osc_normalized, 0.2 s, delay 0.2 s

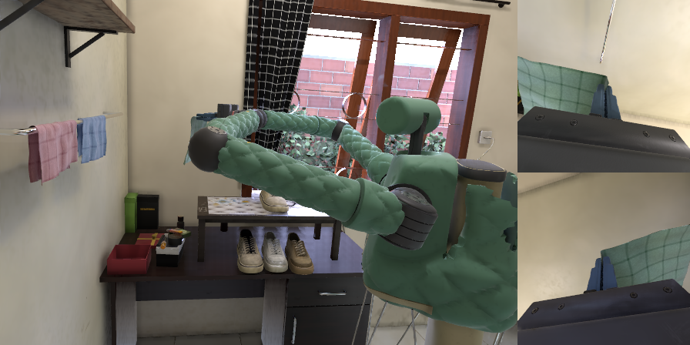R 902 -221 1390, 97 26 1, 1 0 -100, 2. L 854 -34 1390, 97 25 0, 0 0 100, 2. Base. Camera 147 1238 1457, 33 -93 -19, -94 -34 6

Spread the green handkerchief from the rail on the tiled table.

[0.000, 0.002, 0.000, 0.000, 0.000, 0.000, 1.00, 0.000, 0.002, 0.000, 0.000, 0.000, 0.000, 1.00, 0.037, 0.033, -0.184]
